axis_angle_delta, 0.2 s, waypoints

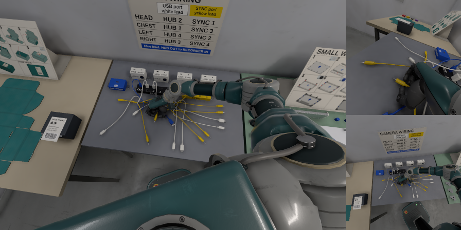R 445 -38 1, -31 16 -94, 45 89 1, 8, tips 18 30 107, 18 64 108, 6 43 74, -10 40 66, -21 39 59. Base. Head -18 65. Camera 110 -23 741, 39 -13 -91, -31 -95 0

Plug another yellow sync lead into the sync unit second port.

position: 0.0 0.0 -0.2; rotation: 0.45 0.61 0.66 0.1; gripper: 0.8; thumb: 0.0 0.0 0.0; index: 0.0 0.0 0.0; middle: 0.0 0.0 0.0; ring: 0.0 0.0 0.0; little: 0.0 0.0 0.0
base: 0.0 0.0 0.0
